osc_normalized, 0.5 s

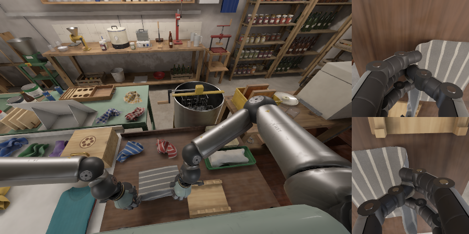R 265 -32 87, -6 20 -98, -100 -5 5, 0, tips 0 -6 145, 23 -5 144, 0 10 149, -23 -5 144. L 254 175 92, -4 -21 -98, 100 4 -5, 0, tips 0 4 144, 23 5 144, 0 -9 150, -23 4 144. Base. Camera 134 -8 775, 68 -8 -73, -11 -99 0

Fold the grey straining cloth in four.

[0.237, 0.019, 0.060, -0.015, 0.171, 0.030, 1.00, 0.000, 0.000, 0.000, 0.000, 0.000, 0.000, 0.000, 0.000, 0.000, 0.000, 0.000, 0.000, 0.201, 0.017, 0.057, -0.001, 0.179, 0.037, 1.00, 0.000, 0.000, 0.000, 0.000, 0.000, 0.000, 0.000, 0.000, 0.000, 0.000, 0.000, 0.000, 0.000, 0.000, 0.000]
